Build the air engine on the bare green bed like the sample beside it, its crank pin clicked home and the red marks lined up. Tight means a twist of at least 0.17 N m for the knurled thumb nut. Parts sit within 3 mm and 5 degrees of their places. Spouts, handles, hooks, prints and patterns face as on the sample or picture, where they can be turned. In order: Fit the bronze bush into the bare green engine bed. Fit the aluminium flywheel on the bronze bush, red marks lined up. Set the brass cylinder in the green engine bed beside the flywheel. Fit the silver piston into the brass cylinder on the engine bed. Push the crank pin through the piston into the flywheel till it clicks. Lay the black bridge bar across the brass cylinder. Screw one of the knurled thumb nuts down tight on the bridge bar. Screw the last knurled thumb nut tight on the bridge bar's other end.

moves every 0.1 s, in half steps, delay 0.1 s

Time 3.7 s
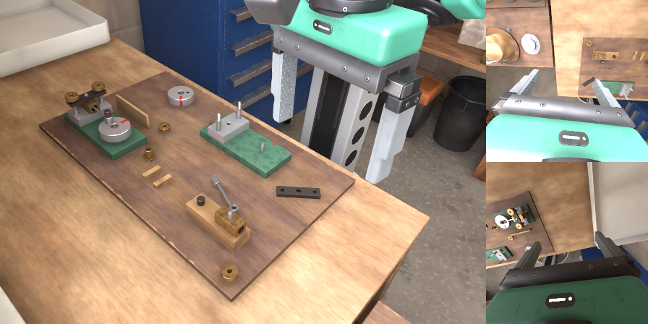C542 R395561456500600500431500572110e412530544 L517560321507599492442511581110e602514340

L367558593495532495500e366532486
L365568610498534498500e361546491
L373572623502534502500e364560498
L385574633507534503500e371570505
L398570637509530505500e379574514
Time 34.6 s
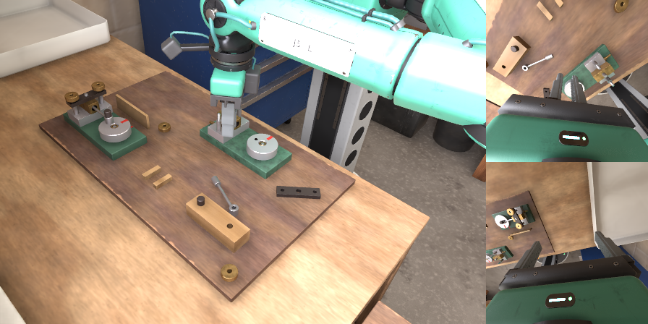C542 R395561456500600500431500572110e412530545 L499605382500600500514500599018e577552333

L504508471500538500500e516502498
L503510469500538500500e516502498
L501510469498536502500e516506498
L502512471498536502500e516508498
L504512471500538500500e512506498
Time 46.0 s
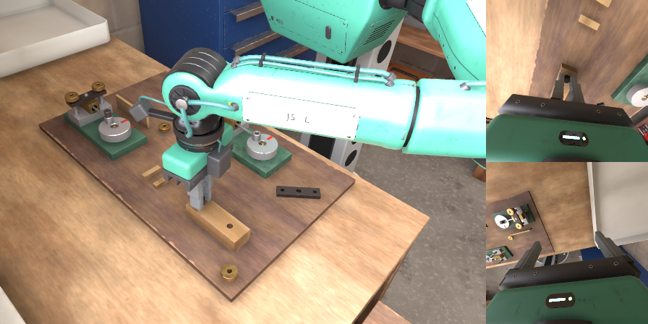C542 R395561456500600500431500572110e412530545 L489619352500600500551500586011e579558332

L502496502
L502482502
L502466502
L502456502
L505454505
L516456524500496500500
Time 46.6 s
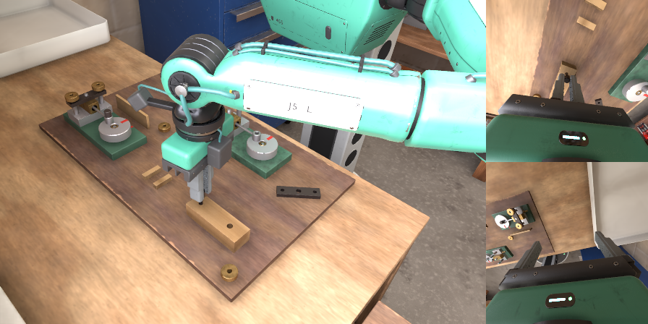C542 R395561456500600500431500572110e412530545 L489613353500600500551500586011e579556332

L527460544500492500500
L541466569500486500500
L552472587500484500500e516486498
Re497504492 L557478596500482500500e512484500
L556482599502482500500e506486499
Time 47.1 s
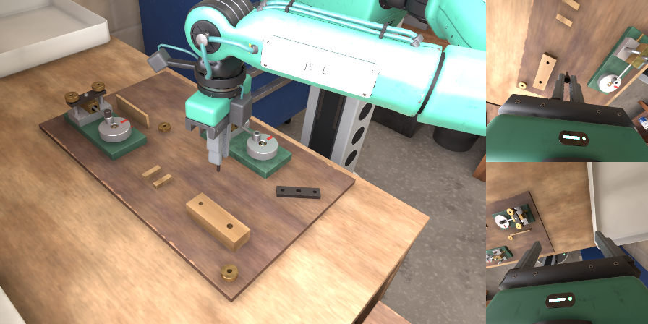C542 R395561456500600500431500572110e412530545 L497604366500600499543501590011e583552332

L555490597502482498500
L552492589502484498500
L541504571502488500500
L528510548502492500500
L516512526
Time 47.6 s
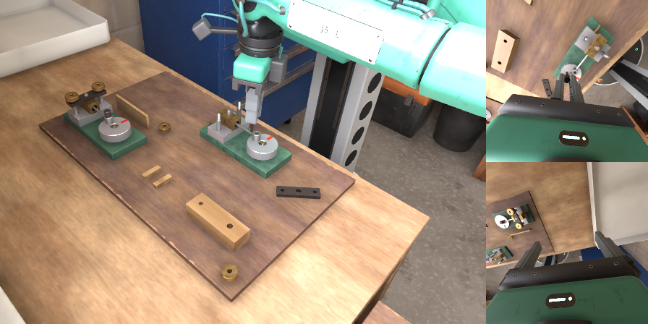C542 R395561456500600500431500572110e412531544 L510602389500600499529501596011e582550332

L508510511500498500500
hold
hold
hold
hold
hold
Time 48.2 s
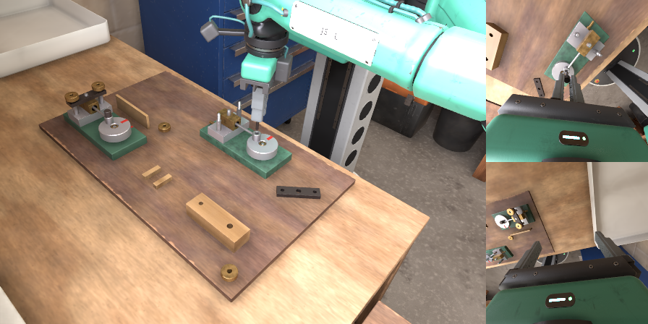C542 R395561456500600500431500572110e412531544 L512604393500600499527501596011e581551332

L502502500
L502506498
L502510498
L502510500
L502510502
L502510502
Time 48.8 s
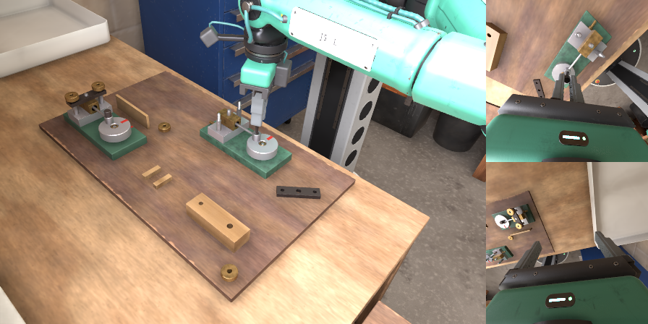C542 R395561456500600500431500572110e412531544 L512606392500600499527501596011e582552332

L502510500
L502510500
L502512500
L502514502
L502516500
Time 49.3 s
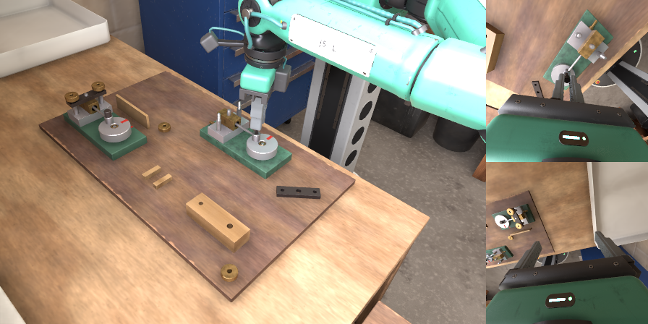C542 R395561456500600500431500572110e412531544 L512609392500600499527501596011e582554332

L502514500
L504514499
L504518499
L504522497
L502500500500500500500
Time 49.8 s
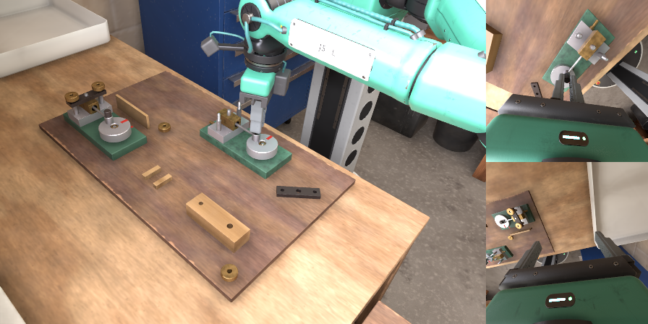C542 R395561456500600500431500572110e412531544 L512610392499600499527501596011e582555332

L502496500
L502496500
hold
hold
hold
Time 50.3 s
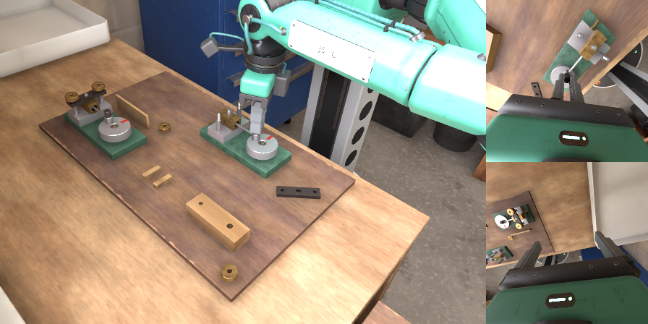C542 R395561456500600500431500572110e412531544 L512610392499600499527501596011e582555332

L502498500500500498510
L502498500500500498509
hold
L502494502
L502490502
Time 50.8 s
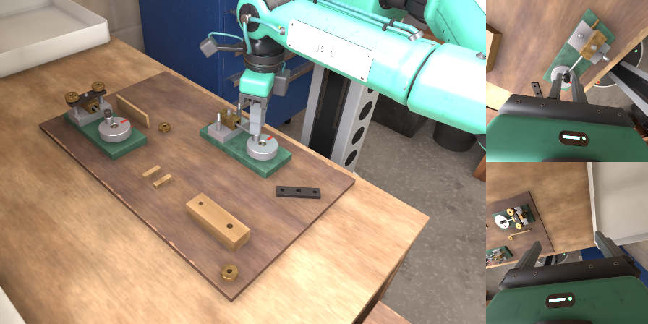C542 R395561456500600500431500572110e412531544 L512610392500600499527501596020e581555332

L502488500
L502486500
L502486500
L502488502
hold
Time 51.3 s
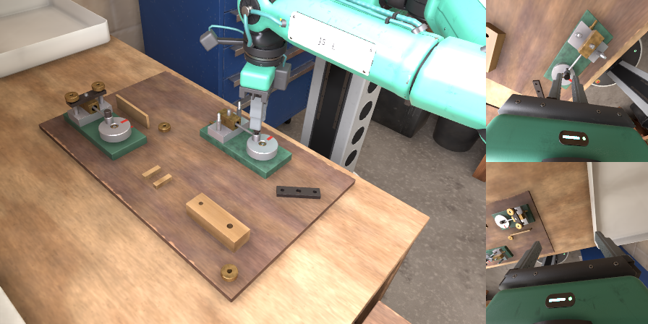C542 R395561456500600500431500572110e412531544 L512607392500600499527501596020e581553332

hold
L502500500500500500480
hold
hold
hold
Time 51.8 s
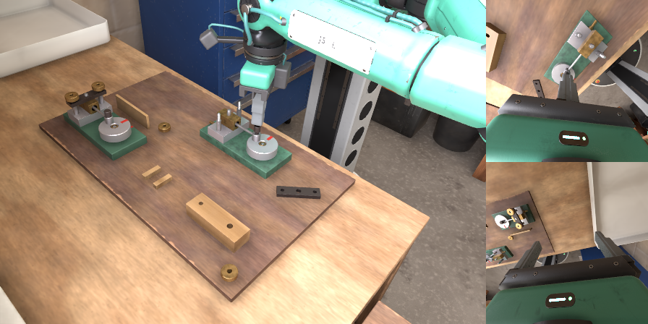C542 R395561456500600500431500572110e412531544 L512607392500600499527501596000e581553332

hold
L502500502
L502504502
L502506500
L502506500
L502506500
L502508502
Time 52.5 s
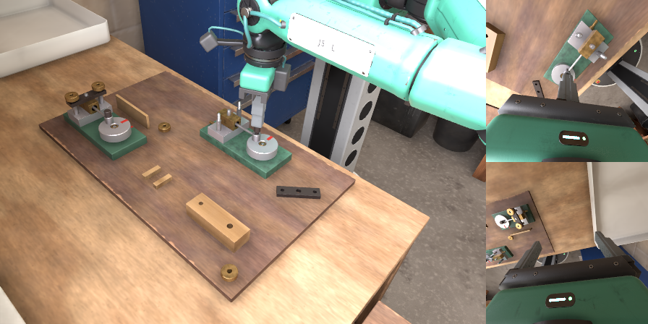C542 R395561456500600500431500572110e412531544 L512608392500600499527501596000e581554332

L502510502
L504516499
L504520499
L504522499
L504524499
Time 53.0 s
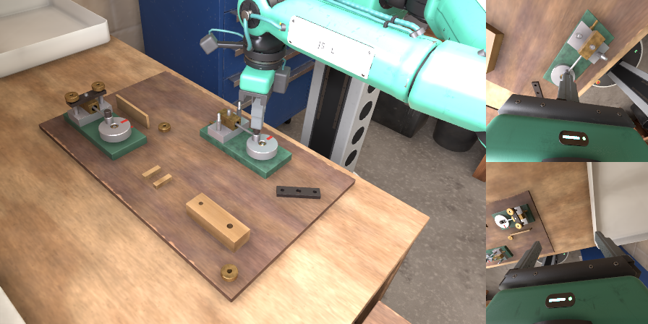C542 R395561456500600500431500572110e412531544 L511610392500600499528501596000e581555332

L504524499
L504528499
L504532499
L502500498500500500500
L504500497
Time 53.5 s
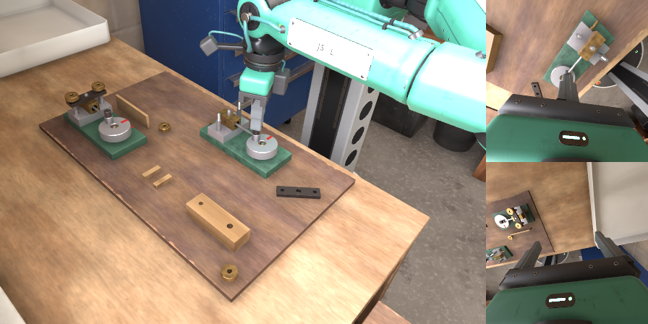C542 R395561457500600500431500572110e412531544 L511610392500600499527501596000e581555332

hold
hold
hold
hold
L510488497
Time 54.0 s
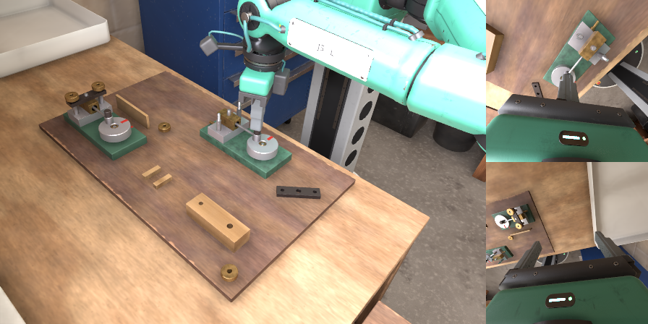C542 R395561456500600500431500572110e412531544 L511610392499600499528501596000e581555332

L516478487502496498533
L527480467502490500500
L541496449500484500500
L555518435500480500500
L562534426500478498500
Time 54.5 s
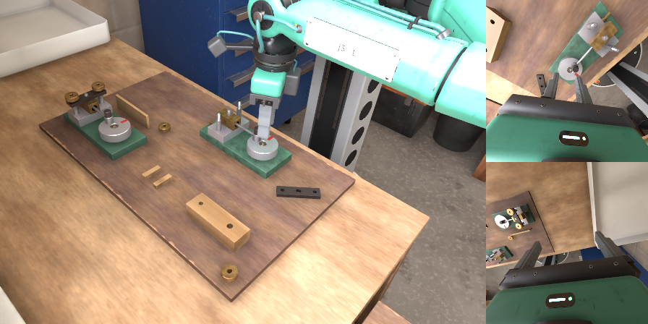C542 R395561456500600500431500572110e412531544 L516607386500600500521500598033e591554331

L562546426500478498500
L555550435500480500500e591510514
L540544455500484500500e559510513
L524534472500490500500e534512509
L510524486e511510504
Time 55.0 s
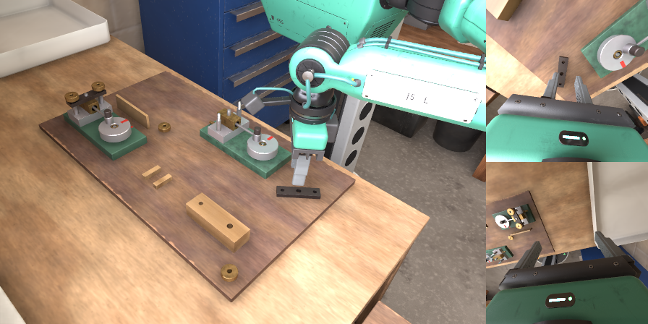C542 R395561456500600500431500572110e412531544 L530618369501600500503500600033e616558334

L503514495
hold
L502500502
hold
hold
hold
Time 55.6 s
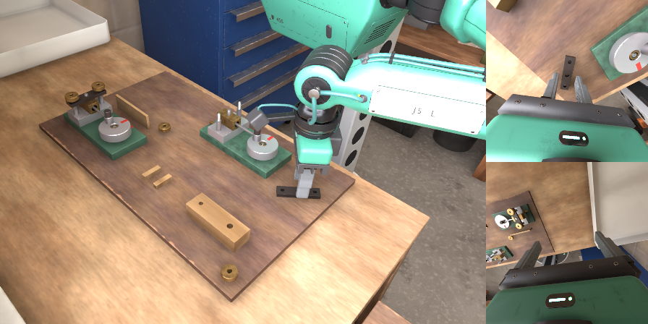C542 R395561456500600500431500572110e412531544 L532622367501600500501500600033e618559335

L498510502498498500500
L498522500
L498522500498500502500
L500512500
L502504502
hold
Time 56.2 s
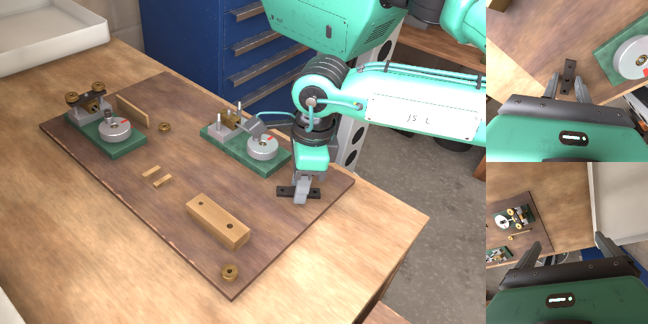C542 R395561456500600500431500572110e412531544 L531626367500600499501501600033e617561335

hold
L500500502500500500467
hold
hold
hold
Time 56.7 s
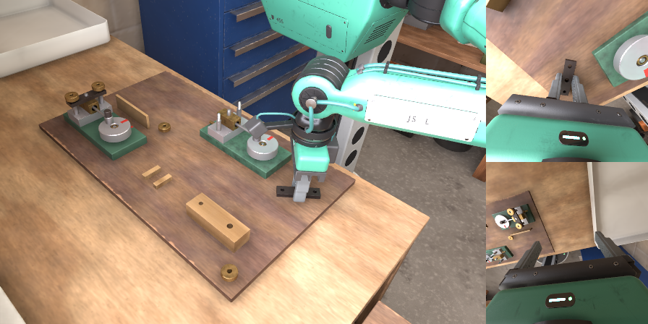C542 R395561456500600500431500572110e412531544 L531626367500600499501501600019e617561335

L502496500
L500482502
L495462507500496500500
L483442523500486500500
L471432537500476498500
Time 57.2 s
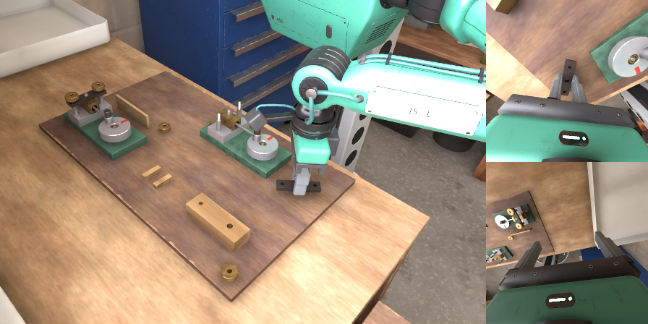C542 R395561456500600500431500572110e412531544 L530621368500600499499501600019e617560334

L459436549500470498500e423476485
L452448558500466500500e413474487
L449460560500462500500e409482490
L451468560500462500500
L451474560500462500500
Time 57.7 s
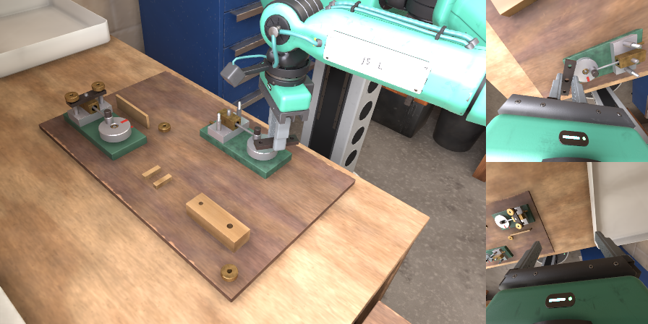C542 R395561456500600500431500572110e412531544 L517607383501600499466502594019e593554331

L451480560500462502500
L451484560500462502500
L452488560502462500500
L454492558502464500500
L457498551500466500500e422494520
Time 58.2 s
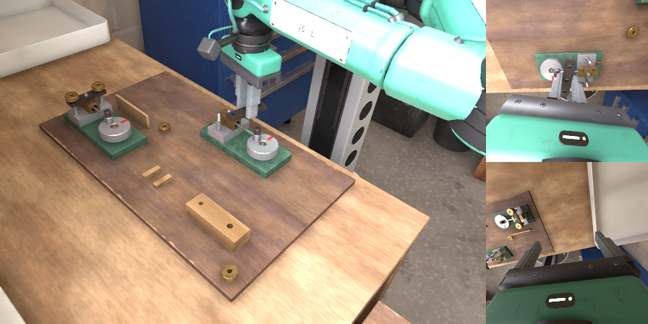C542 R395561456500600500431500572110e412531544 L505604397501600499439501579019e574552333

L468502539500474502500e444494517
L478506528500482502500
L490508516500490502500
L497508507500496500500
hold
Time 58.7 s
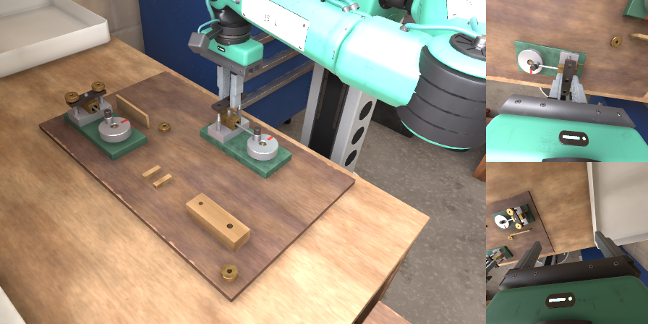C542 R395561456500600500431500572110e412531544 L498605405501600499425501567019e560552337

hold
hold
hold
hold
hold
hold
L504498499
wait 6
L504502499
L504506499500500502500
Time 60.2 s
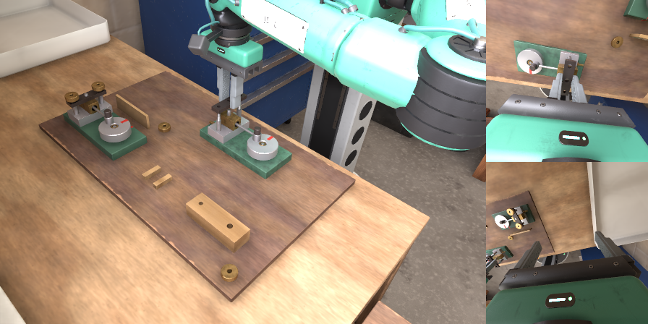C542 R395561456500600500431500572110e412531544 L498606405501600499425501567019e560552337

L504510499
L502510500
L502510500
L502510500
L502510500
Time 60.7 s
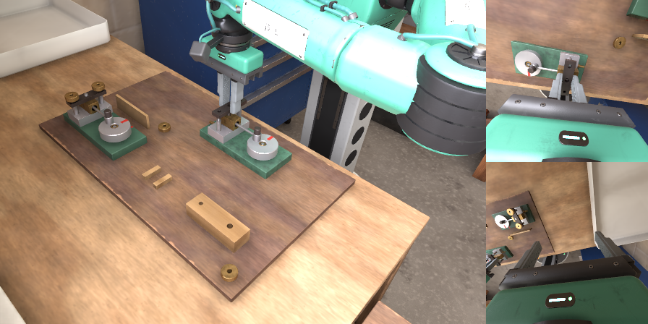C542 R395561456500600500431500572110e412531544 L498609405500600499425501567019e560554337

L502508500
L502510502
L502510502
L502508502
hold
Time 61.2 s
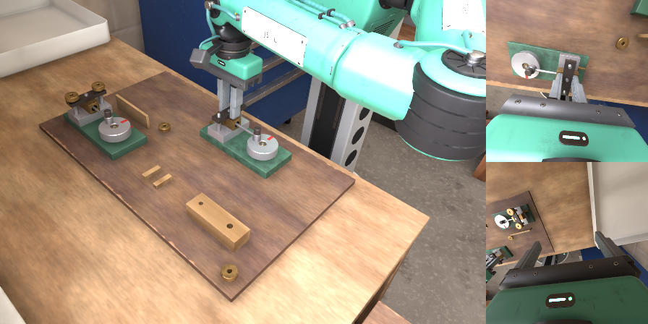C542 R395561456500600500431500572110e412531544 L498612405500600499425501567019e560556337

L504500499
hold
hold
L502502500500500500511
L502500500
hold
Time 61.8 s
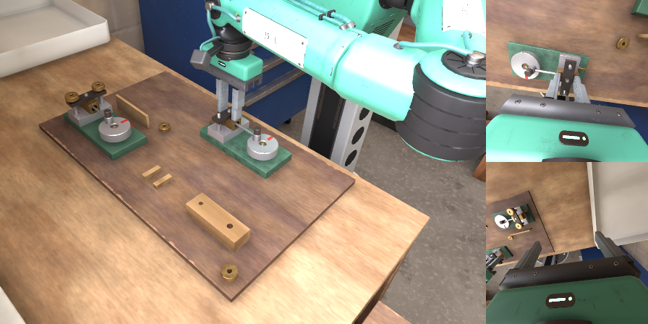C542 R395561456500600500431500572110e412531544 L498612405500600499426501567030e560556337

hold
hold
L504486497
L503468493
L504460473500496500500
L506464445500492500508
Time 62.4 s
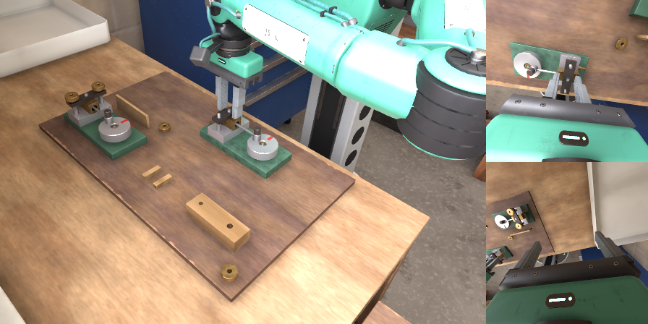C542 R395561456500600500431500572110e412531544 L498609404500600499426501567030e561555337

L508478418500490500500
L507490400500488500500
L508502392500486500500
L507508388500486500500e567506490
L507514390500486500500e560504493
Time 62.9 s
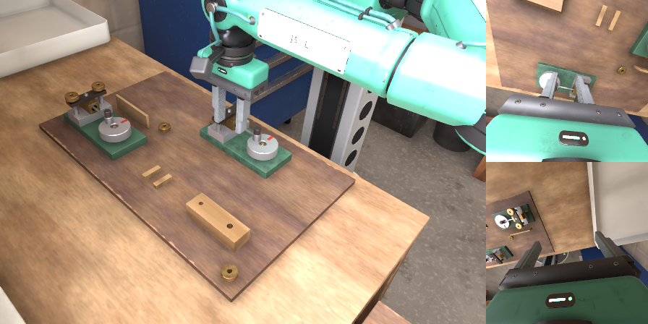C542 R395561456500600500431500572110e412531544 L499604382500600499419501559038e577553333

L508516392500486502500e552504496
L508520392498486500500
L508522392498486500500
L506524392500484500500
L506526394500486500500
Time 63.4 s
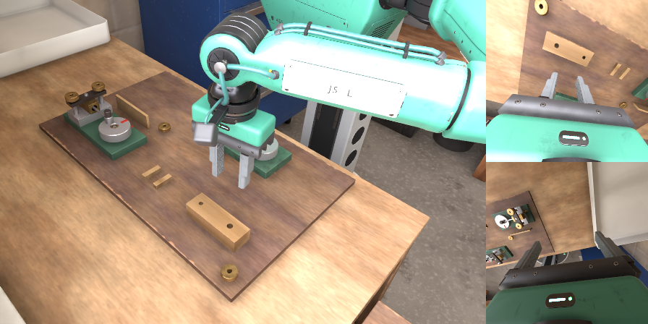C542 R395561456500600500431500572110e412531544 L501609354501600500413501549038e591555331

L507528398498486500500
L506530404498488500500
L505528424498490500500e498508500
L504526447498492500500e498504500
L501516469
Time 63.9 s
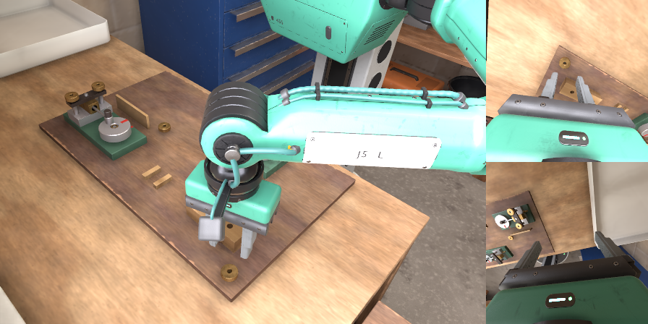C542 R395561456500600500431500572110e412531544 L502617328501600500407501538038e594558331

L502512488
L502504498
hold
hold
hold
hold
